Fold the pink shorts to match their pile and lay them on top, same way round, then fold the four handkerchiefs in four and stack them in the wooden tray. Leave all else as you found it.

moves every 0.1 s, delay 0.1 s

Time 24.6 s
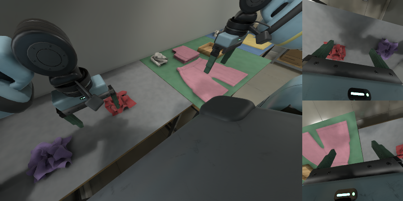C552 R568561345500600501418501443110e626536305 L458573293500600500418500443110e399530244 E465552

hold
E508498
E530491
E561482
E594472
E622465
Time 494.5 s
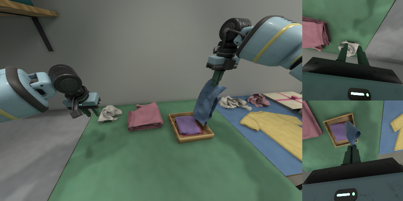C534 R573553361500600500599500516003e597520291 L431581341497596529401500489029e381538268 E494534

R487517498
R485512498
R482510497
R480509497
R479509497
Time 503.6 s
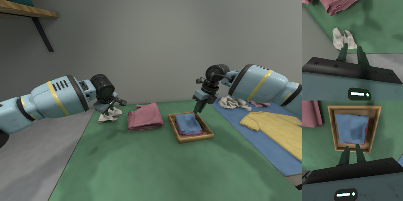C534 R559587354484599503589514543020e610539288 L442593360480592535457523413029e401544282 E494534

R484490485502489511500 L508511514504486499500
R483491484502488512500 L508511513504486498500
R482491483502488512500 L507510512504487498500
R483492483502489511500 L506509512504487498500
R483492483502489511500e507502495 L506509511505486499500
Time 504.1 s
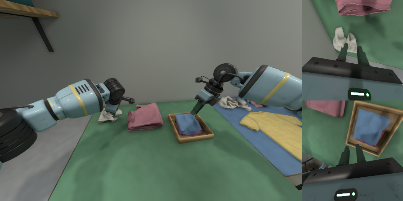C534 R550582345463593501573529562020e616541283 L446599367473590535482531407029e412548287 E494534

R483494484502488511500 L505509509505486499500e518503505
R483495485502488511500 L503508507504487498495
R484495486503489511500 L501504506504489498500
R485498487504491511500 L500507503502492499500
R485498489507492512500 L500505503501496500500
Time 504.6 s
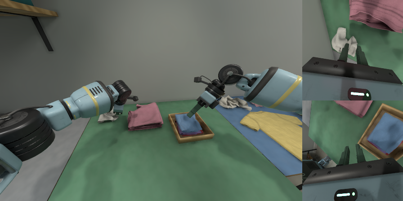C534 R541578336446584495552538577020e620543280 L448603371467588534506538408024e422550289 E494534

R486499489508493512500 L500504502
R486498489508493512500 L500504502
R485498489508493512504 L500504502500500500500
R485499490508493512500 L500505501
R486498490508493513500 L500505501
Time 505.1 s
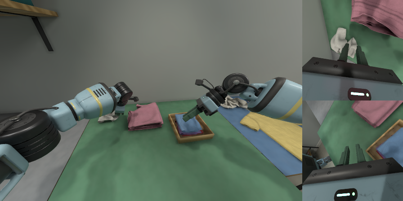C534 R533576330429571498532535588021e624548275 L448605373466588534510539408024e424551289 E494534

R487498490509493513500 L499504502
R486498490509494512500 L499504502
R486498489508494512500 L499504501
R486498490508493512500 L498503501
R486498490508493512500 L498502501
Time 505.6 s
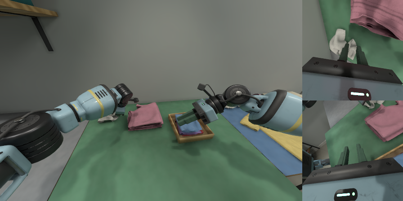C534 R525575325415553498514525596024e627555271 L448608373466588534510539408024e425553289 E494534

R486498490508493512500 L498502501
R487498490508493512500 L498502501
R487498490508493512500 L498502500
R488499491508494511500 L498502500
R489499492507495510506 L498501500
